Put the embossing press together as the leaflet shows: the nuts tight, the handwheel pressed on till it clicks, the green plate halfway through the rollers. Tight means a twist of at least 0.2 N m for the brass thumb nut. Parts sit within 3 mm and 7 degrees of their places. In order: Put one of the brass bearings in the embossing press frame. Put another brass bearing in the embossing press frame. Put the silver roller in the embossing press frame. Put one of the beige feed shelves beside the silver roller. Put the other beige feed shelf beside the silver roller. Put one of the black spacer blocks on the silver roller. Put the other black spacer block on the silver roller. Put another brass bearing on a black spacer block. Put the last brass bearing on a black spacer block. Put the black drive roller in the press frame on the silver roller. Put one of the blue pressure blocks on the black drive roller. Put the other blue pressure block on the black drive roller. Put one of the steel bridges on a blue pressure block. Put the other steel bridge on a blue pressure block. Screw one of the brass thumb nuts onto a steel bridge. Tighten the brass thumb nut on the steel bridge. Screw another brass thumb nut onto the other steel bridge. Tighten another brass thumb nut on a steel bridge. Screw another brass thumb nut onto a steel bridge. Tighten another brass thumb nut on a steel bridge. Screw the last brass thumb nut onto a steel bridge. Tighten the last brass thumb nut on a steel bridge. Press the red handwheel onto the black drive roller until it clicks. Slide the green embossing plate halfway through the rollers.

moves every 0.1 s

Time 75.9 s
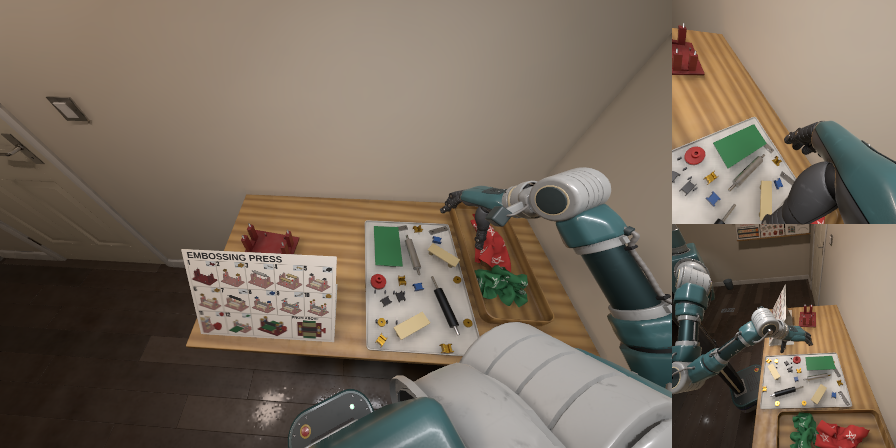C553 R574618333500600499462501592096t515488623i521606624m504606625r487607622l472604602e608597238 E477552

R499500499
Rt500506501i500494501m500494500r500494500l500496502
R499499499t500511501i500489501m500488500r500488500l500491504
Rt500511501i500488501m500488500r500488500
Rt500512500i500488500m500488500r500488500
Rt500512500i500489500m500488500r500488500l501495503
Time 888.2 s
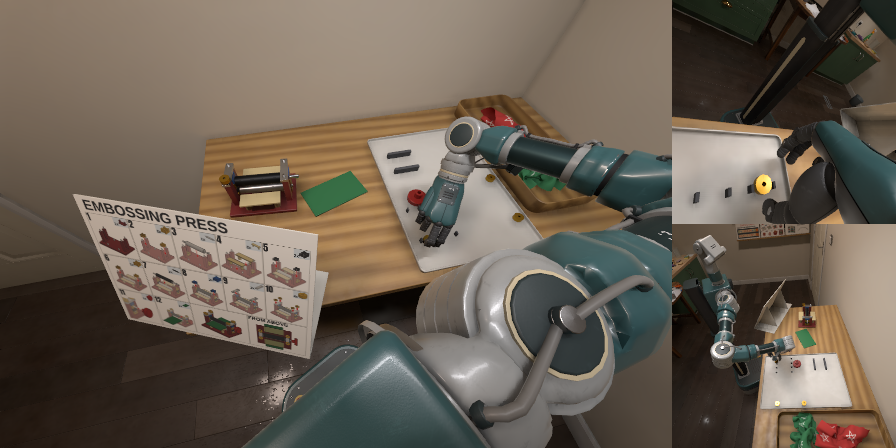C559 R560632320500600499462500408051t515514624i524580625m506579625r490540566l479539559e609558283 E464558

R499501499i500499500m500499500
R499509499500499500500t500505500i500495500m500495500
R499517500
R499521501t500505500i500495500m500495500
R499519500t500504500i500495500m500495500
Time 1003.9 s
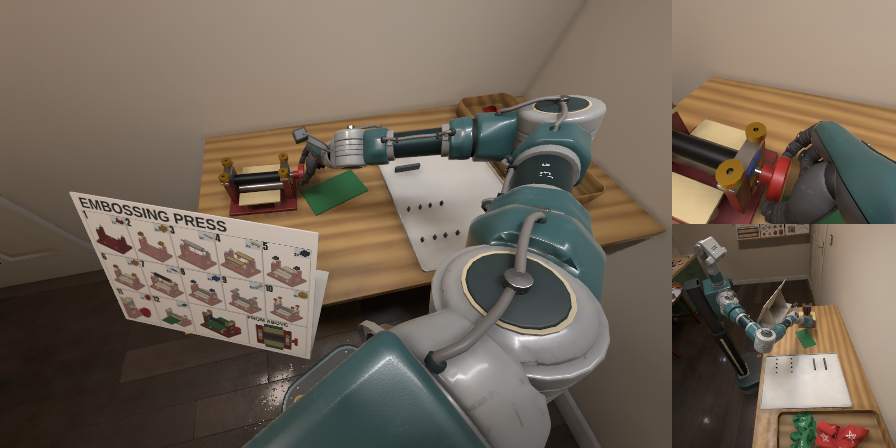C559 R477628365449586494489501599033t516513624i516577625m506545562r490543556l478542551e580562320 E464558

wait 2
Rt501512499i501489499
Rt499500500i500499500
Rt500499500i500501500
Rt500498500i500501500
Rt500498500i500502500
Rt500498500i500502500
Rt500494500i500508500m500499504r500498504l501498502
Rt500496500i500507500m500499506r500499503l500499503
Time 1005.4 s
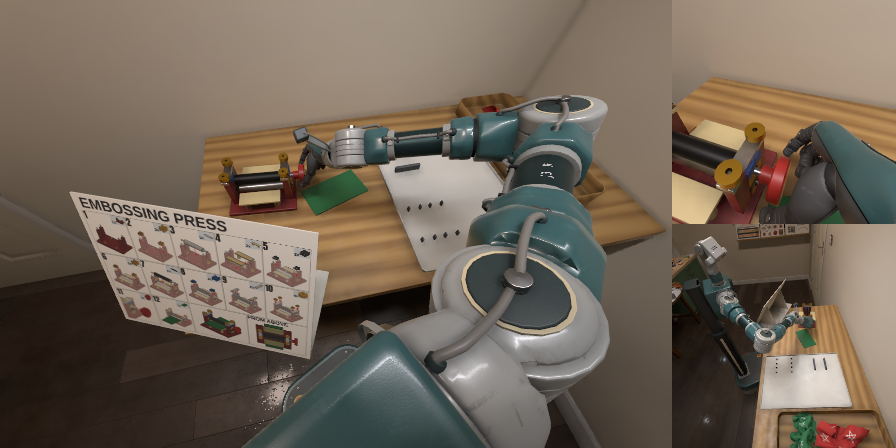C559 R477628366449586494489501599045t515506624i515587626m506544574r490541564l478540557e580562320 E464558

R499474498r500500502l501500502
R491461497500498500500
R475457493500494500500r500499501
R458462489500491500500e476492517
R446472487501488500500r500499501
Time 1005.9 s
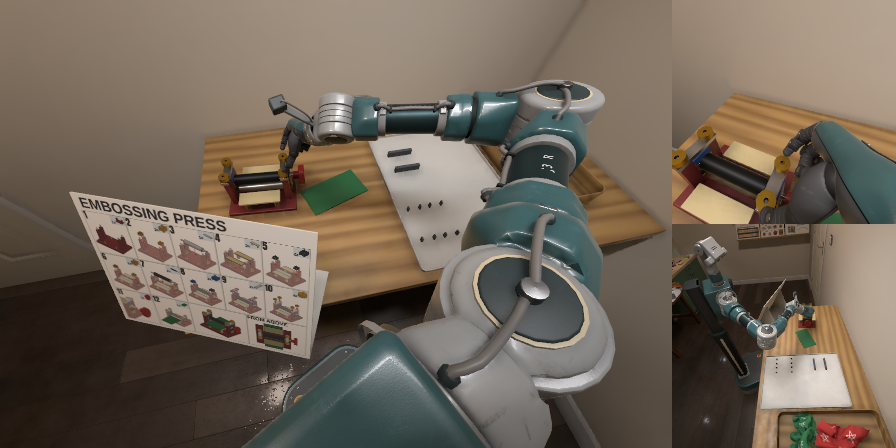C559 R465609363450586489480501598044t515506624i515587626m506544574r490541566l479540559e577558323 E464558

R441479486500487500500
R440482485500488500500l500499501
R443486485500489500500
R449495486500491500500e459501514
R464501490500495500500e469500509
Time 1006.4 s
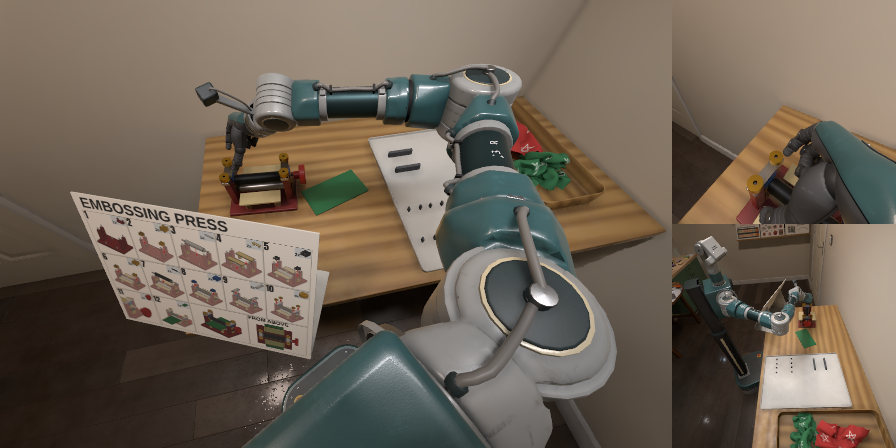C559 R437604356454586479462501592044t515506624i515587626m506544574r490540566l478539560e554558334 E464558

R483501495
R497499498501500501500
hold
hold
B499500497
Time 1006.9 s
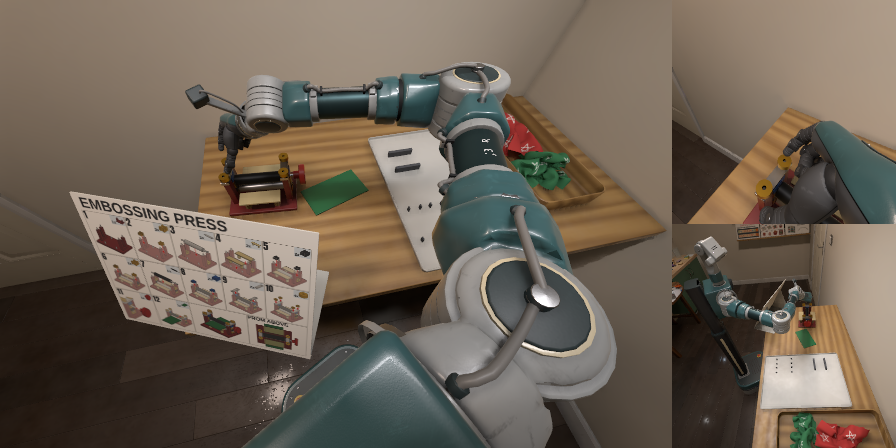C559 R435604356453586480461500592044t515506624i515587626m506544574r490540566l478539560e550558335 E464558

B496500486
B492501470
B488502454
B484503442
B481504433
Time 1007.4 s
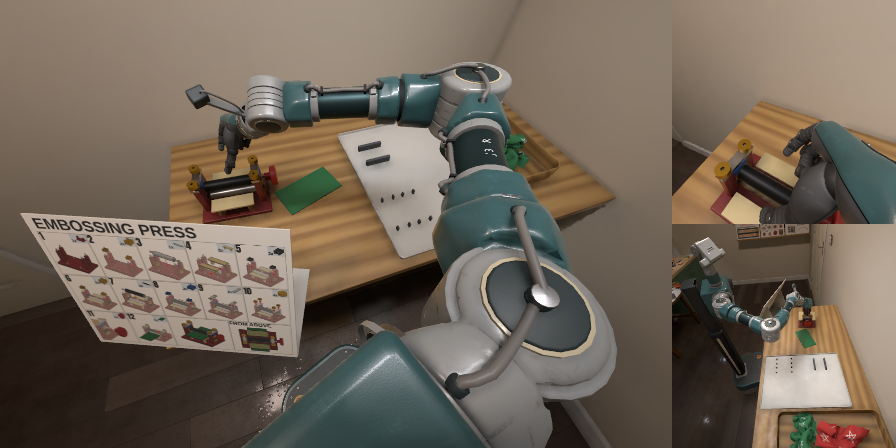C559 R435604356453586480461500592044t515506624i515587626m506544574r490540566l478539560e547558336 E464558

B480504427
B480505425
B481504427
B482504433
B485503442
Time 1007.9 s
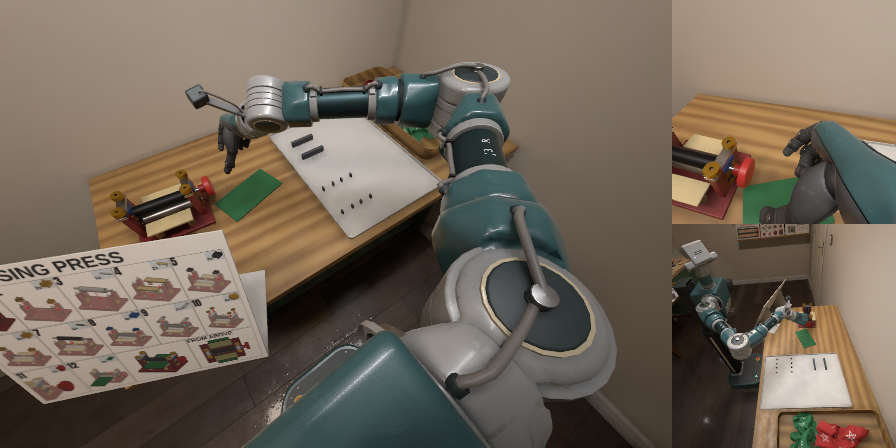C559 R435604356453586480461500592044t515506624i515587626m506544574r490540566l478539560e547558337 E464558

B488503455
B492502470
B496501486
hold
hold
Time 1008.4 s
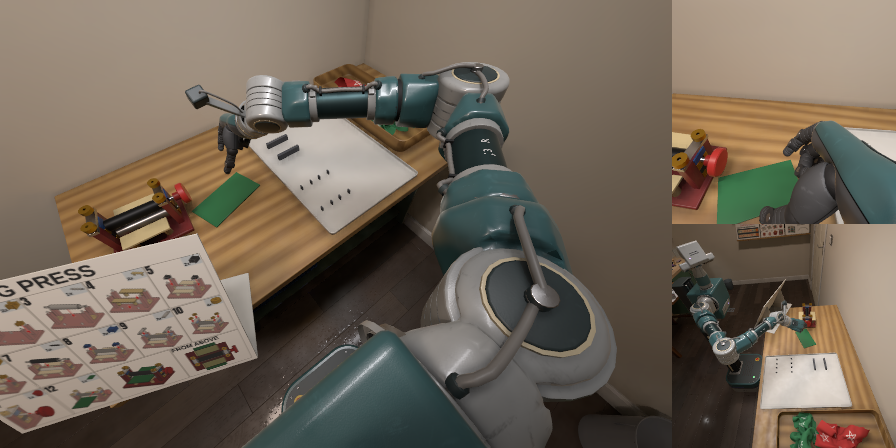C559 R435604356453586480461500592044t515506624i515587626m506544574r490540566l478539560e550558335 E464558

hold
hold
hold
E514493
E538480
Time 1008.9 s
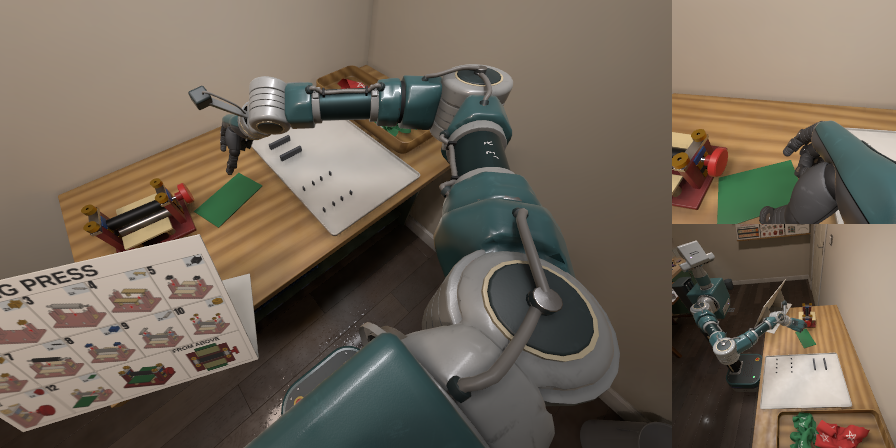C558 R438604357453586481463500593044t515506624i515587626m506544574r490540566l478539560e553558333 E465557

E564466
E575460
E564466
hold
hold
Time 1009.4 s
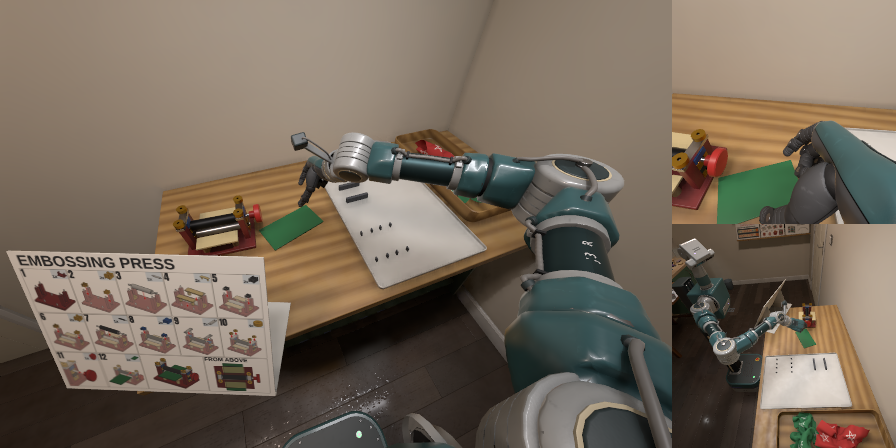C549 R480608367449586496493500600044t515506624i515587626m506544574r490540566l478539560e582562310 E482548

hold
hold
R499500499
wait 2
Rt500499500i500502499m500500501
Rt500489500i501514497m499504513r500500504l501500501
Rt498474495i503527491m498525534r498509529l501499513
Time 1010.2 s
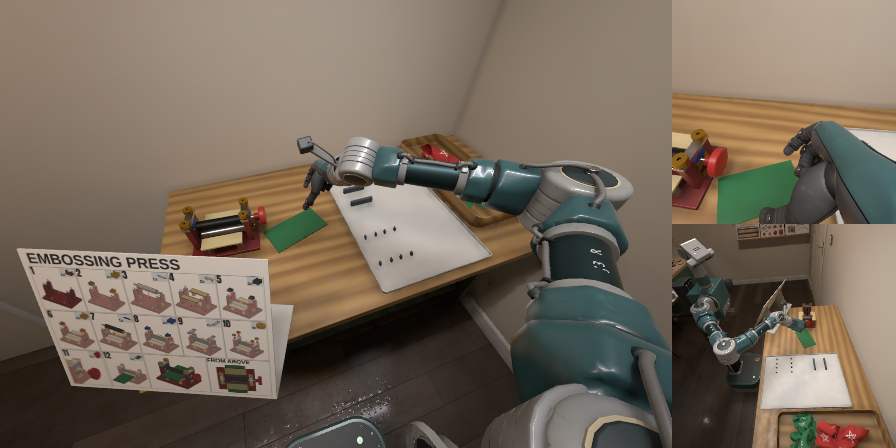C548 R481608368449586497494500600049t515503625i516591625m506544578r490540567l479539560e583562309 E483547

Rt499466487i505536484m498564537r495545548l497520540
Rt499470483i504525487m499578519r495581534l492562539
Ri503516490m500556501r499578508l488583509
Rt501492493m500525494r502547490l494562486
Rt501497497m500510496r502517492l499529480
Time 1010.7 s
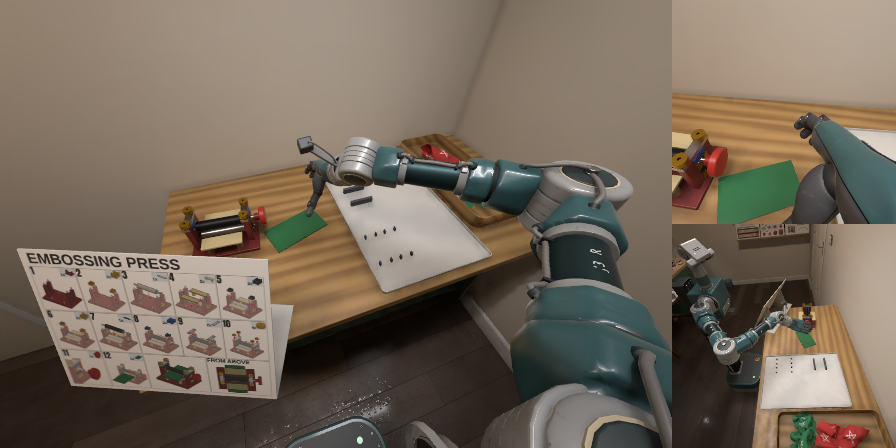C548 R481608368449586496494500600096t514465608i521629608m504625611r486625608l469616593e583562309 E483547

Rm500506497r501506496l501509491
R494506499501497497500t501506505i500494505m500496504r501495505l503494506
R485518500501490491500t500512510i500488510m500488510r501489510l502490510
R476530501503483485500i500487510m500488510r500488509l502490510
R471536501505477480500t500510506i500487509m500488508r500487508
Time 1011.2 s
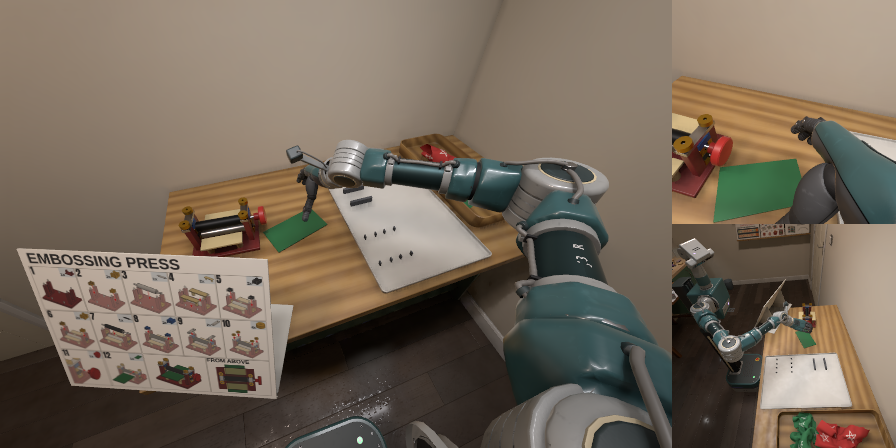C548 R476615368460591492481500598096t515473615i521620616m504619618r488620614l472614595e576563313 E483547

R469539500508474477500i500494504m500494504r500494504l500496504
R469538500511474477500t500504502i500494503m500495503r500496503l500495503e452502517
R472536499511477481500t500503502i500497502r500498502e456503513
R477531499510482486500t500503502i500499500m500499500l500499501
R484523499507488491500t500500499i500496502m500497501
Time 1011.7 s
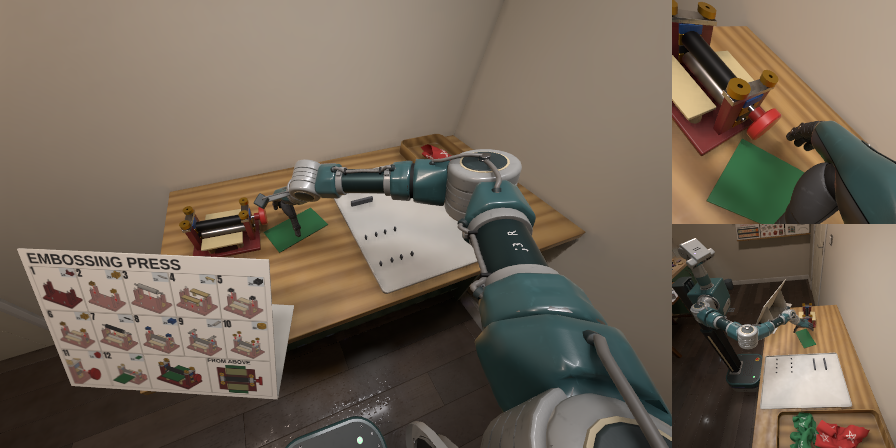C549 R464635369497600498442500581096t515481620i521611621m504612622r488612619l472609599e555564321 E483547

Rt500495497i500499500m500499500r500499500
R498502499t500501500i500501499m500501500
Rt500510504i500498500m500499500
Rt500519506i500494502m500496501
Rt500521505i500491503m500494501
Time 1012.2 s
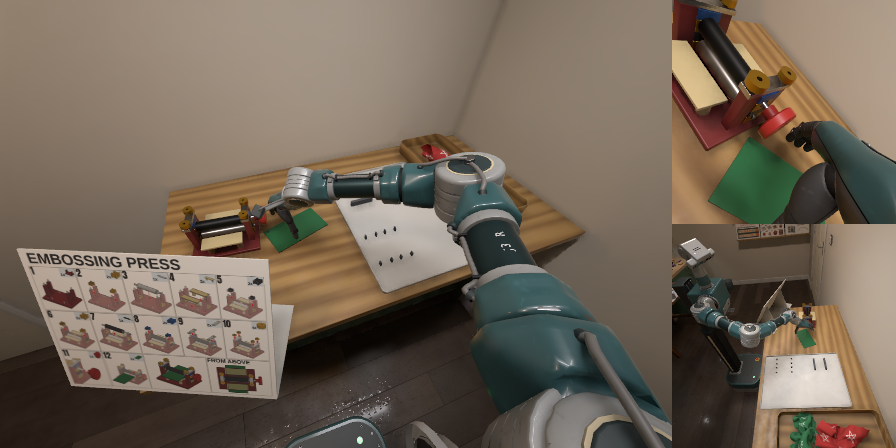C549 R462638369501600501438500579096t515489622i521607622m504609623r488611619l472609599e552566321 E483547

Rt500495499i500503500m500500501r500499501l500499501
R499505499t501491499i500504500m500501501r500498501l500497502
R499513499r500498501
R499518499t500496499l500499501
R499518499
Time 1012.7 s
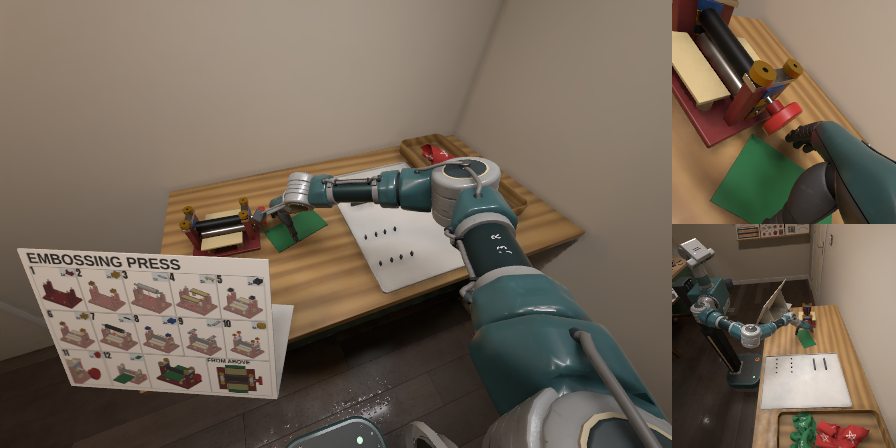C549 R462642369501600501438500579096t515487622i521608623m504608624r488609620l472606601e551568321 E483547

R499514499
R499510499
R499505499
R499503498
R500501498
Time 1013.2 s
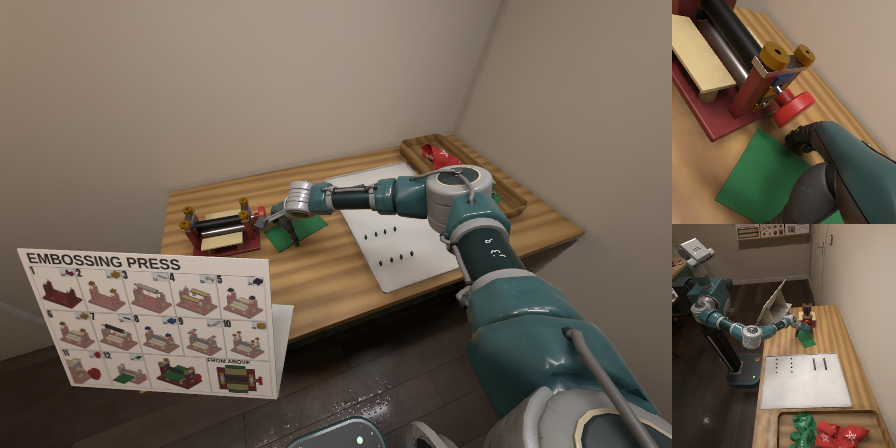C549 R462647369501600501438500579096t515486622i521608623m504608624r488609620l472606601e550571321 E483547

hold
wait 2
Rt500504502i500496502m500496501r500496501l500496502
Ri500495502m500495501r500495501l500495503
Rt500504502i500495502
Rt500503501i500496501m500495500r500495501l500499500
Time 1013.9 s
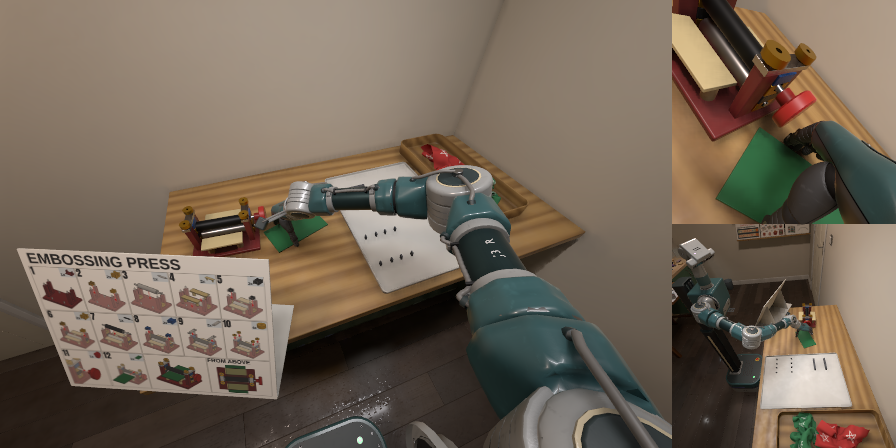C549 R462647369501600501438500579096t515489623i521603625m504604625r488605621l472600604e550571321 E483547

Rt500503501i500497500
Rt500504501i500499500m500499500r500497500
Rt500508502i500498501m500499500r500495500l499500500
Rt500508502
Ri500495501m500496500r500496500l499500500
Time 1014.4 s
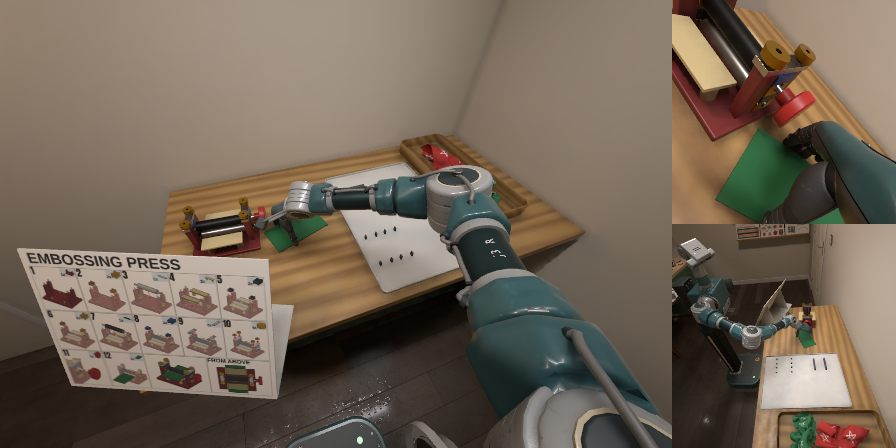C548 R462647369501600501438500579093t515493625i521602626m504602625r488598622l473596607e550571321 E483547

hold
R499500499
Rt500507502m500499501
Rm500499501
hold
Rl500502499
R500501499t500506501r500505500l500506497
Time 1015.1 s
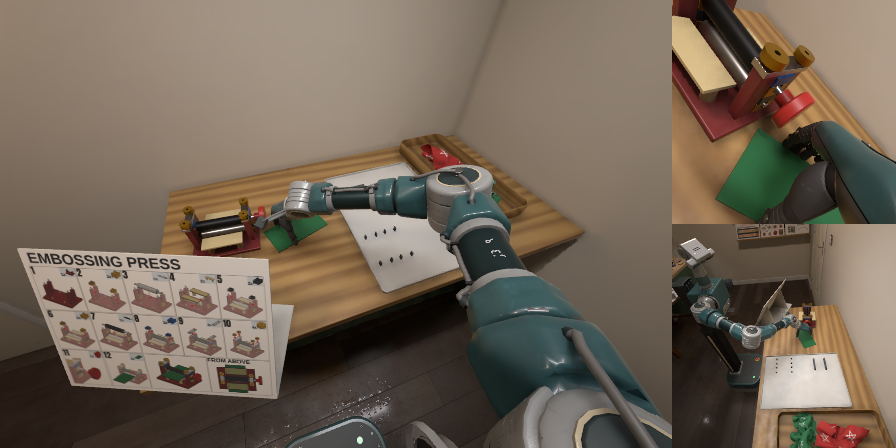C548 R462647369501600501438500579089t515495625i521599626m504600626r488596622l473594607e550571321 E483547

Rt500508501i500497501m500498500
Rt500507501
Rt500501500i500501500m500501500r500503500l499505497
Rt500493498i500506498m500506499r500506500l499506497
Rt500490497i500508497m500508499r500507499l499508496
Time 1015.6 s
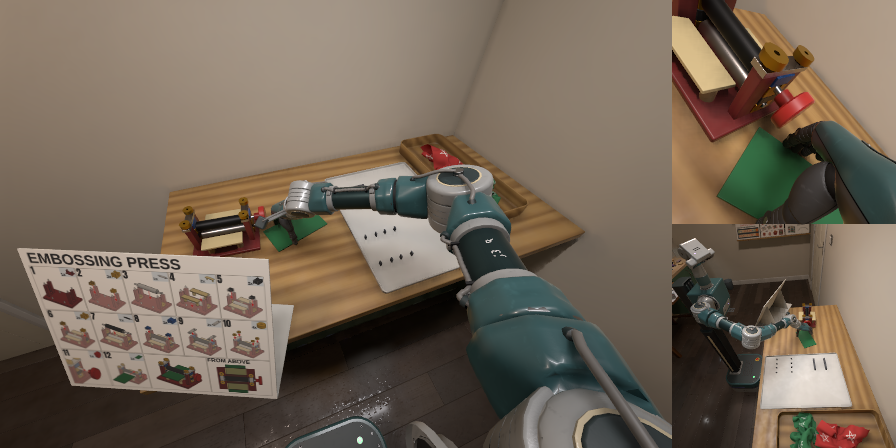C548 R462647369501600501438500579093t515494624i521601625m504602625r488605622l473600604e550571321 E483547

Rt500490497i500508497m500508499l499506497
Rt500494499i500506499m500504500
Rt500498500i500502500m500501500l500501499
hold
Ri500498501
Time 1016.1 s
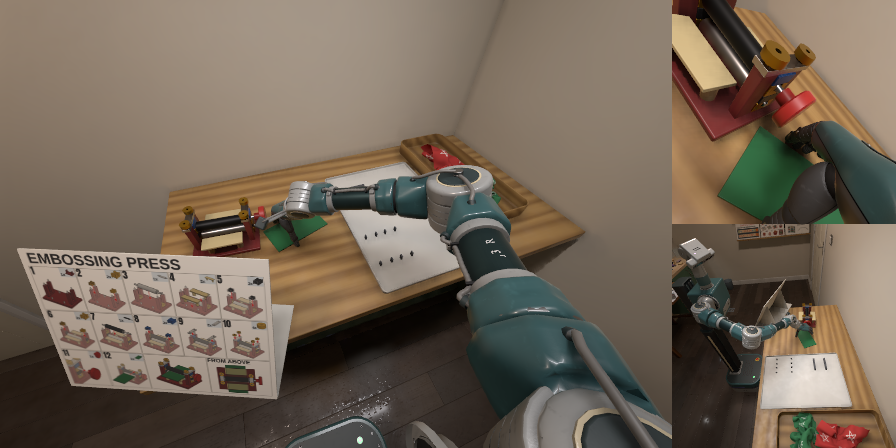C549 R462647369501600501438500579096t515487623i521608624m504608625r488608621l473602603e550571321 E483547

R499499499
hold
R499500499
R500501499
R500502499
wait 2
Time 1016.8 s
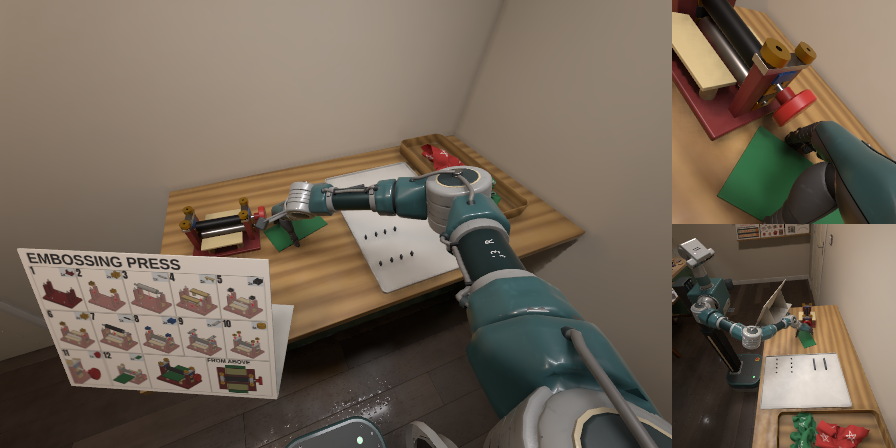C549 R462648369501600501438500579096t515487623i521607624m504608625r488608621l473602603e550572321 E483547

R499500498
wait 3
Rm500499500
hold
hold
Rt500504501i500496501m500496501r500497501l499500500
Rr500496501
Rt500501500i500501500m500501500r500495501
Rt500506502i500496502m500495501r500498500
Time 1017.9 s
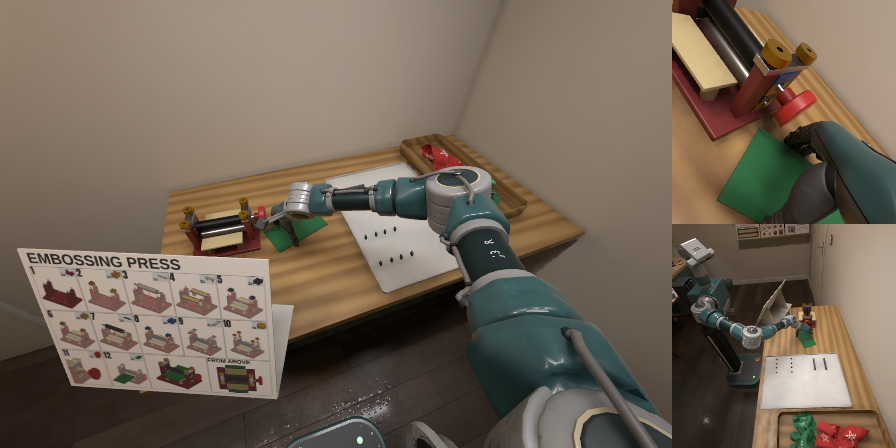C548 R462648369501600501438500579096t515490623i521605624m504606625r488604622l472600605e550572321 E483547

Rt500502501i500498501m500496501
Rt500504501i500496501
Rt500502500m500498500r500493500l500497501
Rt500503501
hold
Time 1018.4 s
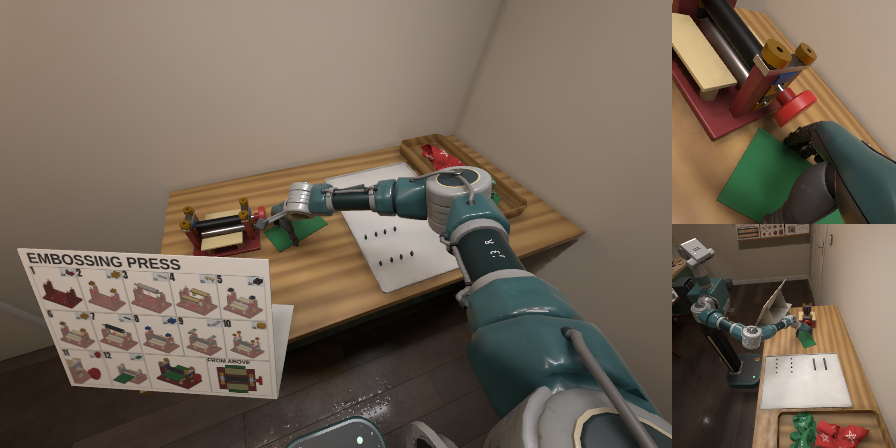C548 R462648369501600501438499579096t515491624i521603625m504604625r488598622l473594607e550572321 E483547

hold
hold
R504500494499498500500t500502500
R508500489499496500500e510497499
R513500484500493500500e517494498
R516500481500491500500
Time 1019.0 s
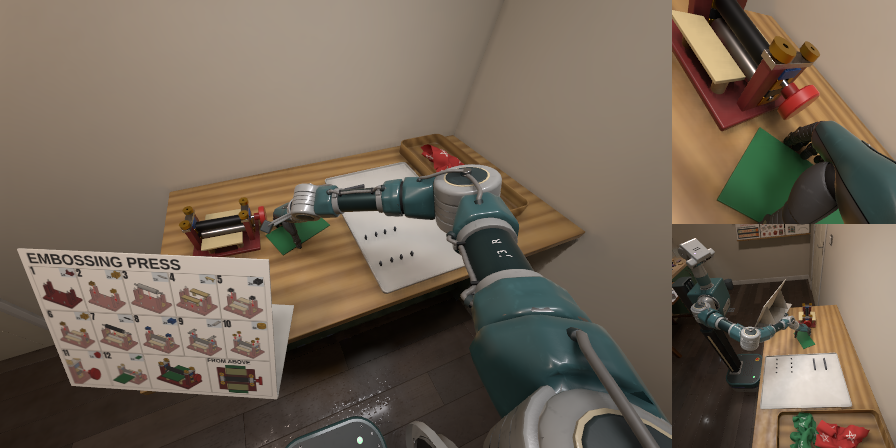C548 R465648366500600501434500575096t515492624i521603625m504604625r488597622l473593608e555570320 E483547

R519500478500490500500
R519500476500489500500
R519500475500488500500
R519500475499487500500
R519500475499487500500
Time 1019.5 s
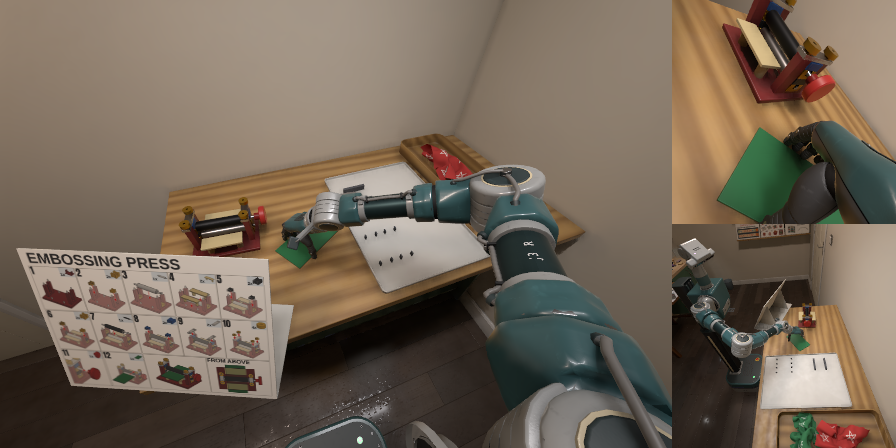C548 R475647354500600501420499560096t515492624i521603625m504604625r488597622l473593608e568568316 E483547

R519500474500486500500t500502501e522490492
R518500474500486500500e519487493
R518500474500486499500e519489492
R518501474499485499500
R518501473499485500500
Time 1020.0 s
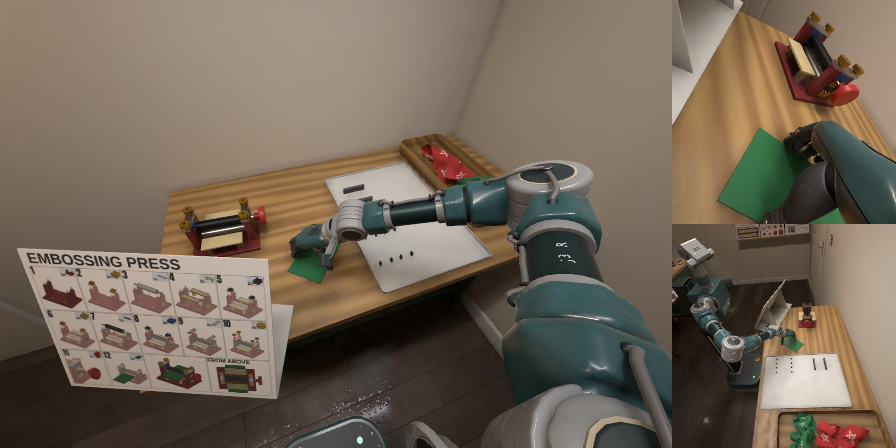C548 R485648341500600500408500538096t515491624i521603625m504604625r488597622l473593608e578563312 E483547

R517500473500485500500
R517501473500484500500
R517501473500483500500
R517500474499483500500
R516501474499483500500
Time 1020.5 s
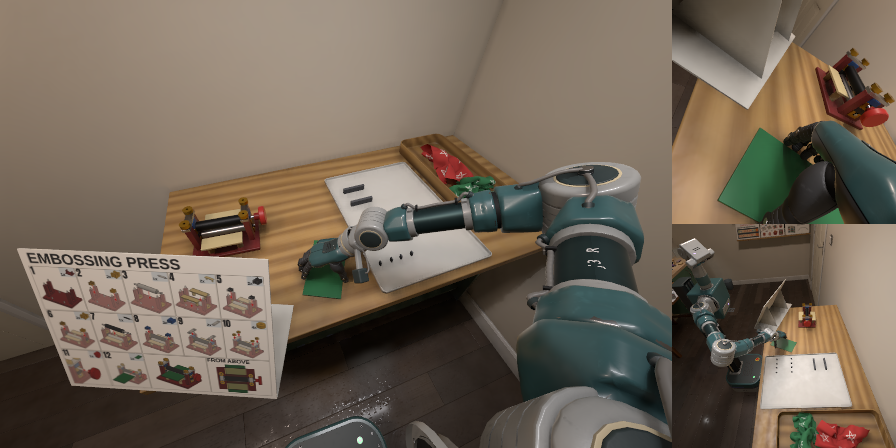C548 R494647328499600500401499510096t515492624i521603625m504604625r488597622l473594608e587561307 E483547

R515501474500484500500e513500490
R514500474500484500500
R514500475500483499500
R514501476500483499500
R513501476500483500500
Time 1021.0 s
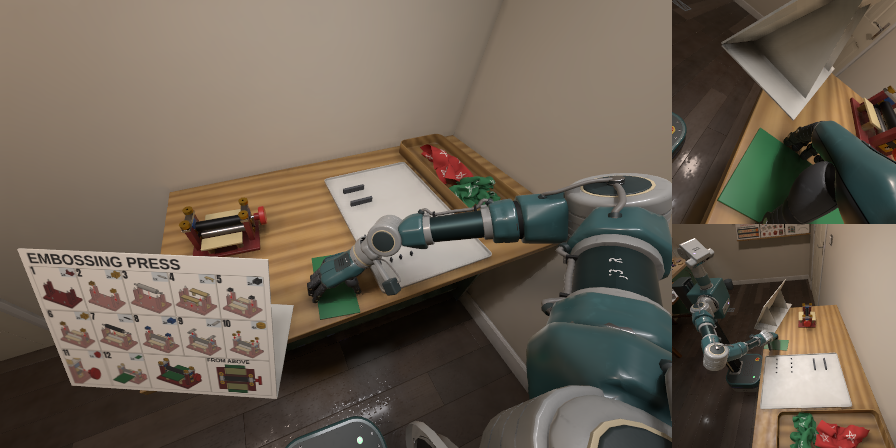C548 R501648316499600500402499481096t515492624i521603625m504604625r488597622l473594607e593562301 E483547

R513501477500483500500
R512501478500483500500
R511501478500484500500
R510501480500485499500
R509501483500488499500
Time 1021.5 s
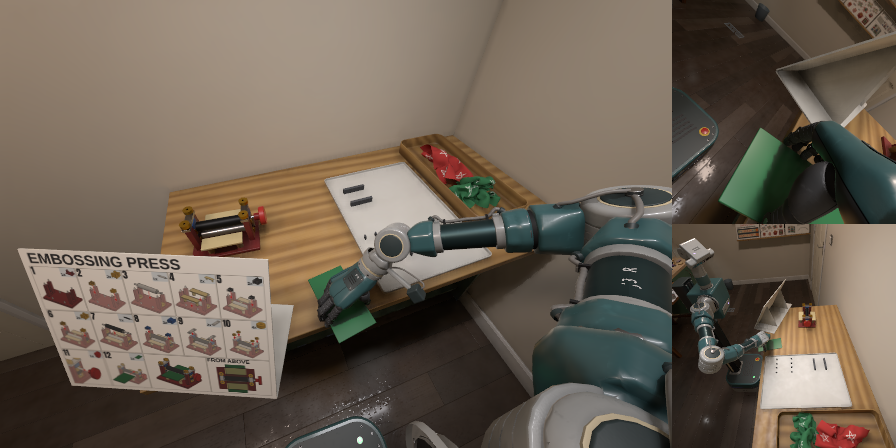C548 R507648305499600500411499454096t515491624i521603625m504603625r488597622l473594607e597563298 E483547

R506501487499490500500
R504501492
R501501497500498499500e500497501
hold
hold
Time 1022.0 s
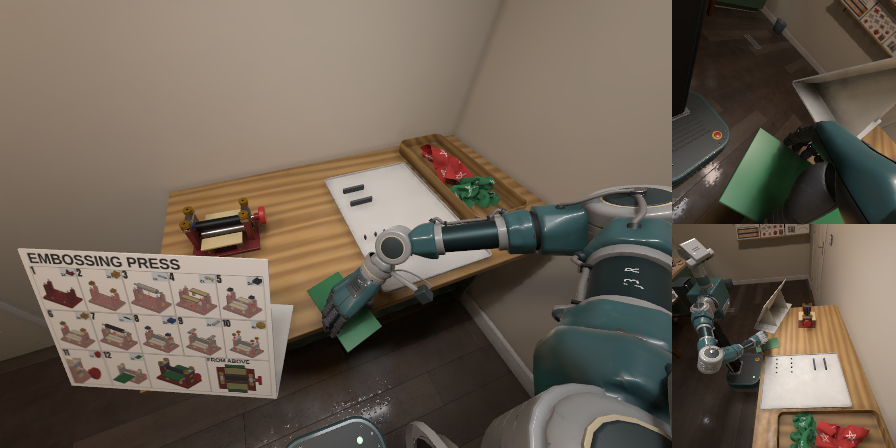C548 R509647301499600499416499445096t514491624i521602625m504603625r488597622l473594607e597563298 E483547

R500501498
R501501496
R502501493
R502501492
R502501493
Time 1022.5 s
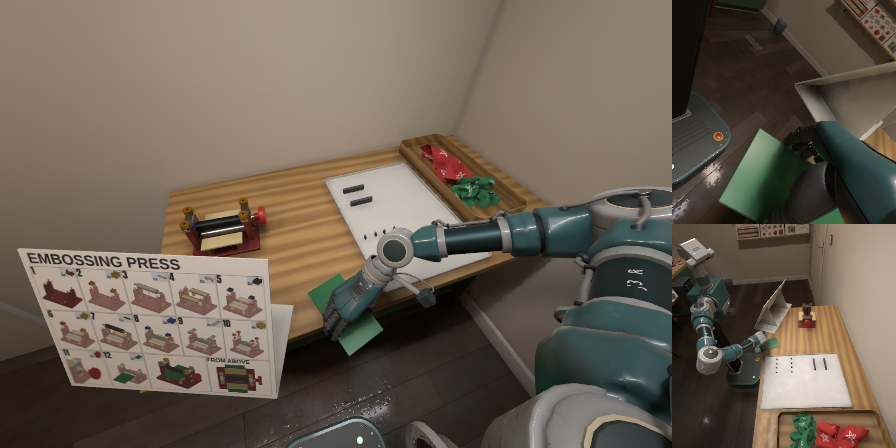C548 R510648299499600499416499445096t514491624i521602625m504603625r488597622l473594607e598563297 E483547

R501501495
R500500496
hold
hold
hold
Rt500501500i500501500r500501500l499503499
